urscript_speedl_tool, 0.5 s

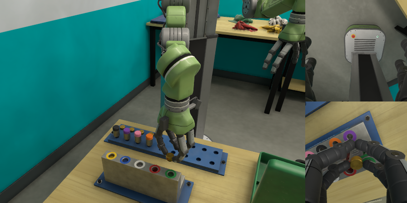R 59 443 471, 1 100 2, 68 1 -73, 0, tips 18 -8 146, 18 5 146, -18 18 146, -18 -18 146. L 476 312 773, 0 100 0, -92 0 -39, 126, tips 18 74 147, 18 -74 147, -18 -74 147, -18 74 147. Base. Camera 595, 0 51 86, 100 1 0

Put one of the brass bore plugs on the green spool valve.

speedl(in_tool([-0.033, 0.040, 0.022, 0.00, 0.00, 0.00]), a=5) # right
rq_move(254) # right
set_thumb([0.000, 0.000, 0.000]) # right
set_index([0.000, 0.000, 0.000]) # right
set_middle([0.000, 0.000, 0.000]) # right
set_ring([0.000, 0.000, 0.000]) # right
speedl(in_tool([-0.001, 0.001, 0.000, 0.00, 0.00, 0.00]), a=5) # left
rq_move(0) # left
set_thumb([0.000, 0.000, 0.000]) # left
set_index([0.000, 0.000, 0.000]) # left
set_middle([0.000, 0.000, 0.000]) # left
set_ring([0.000, 0.000, 0.000]) # left
set_base([0.000, 0.000, 0.000])
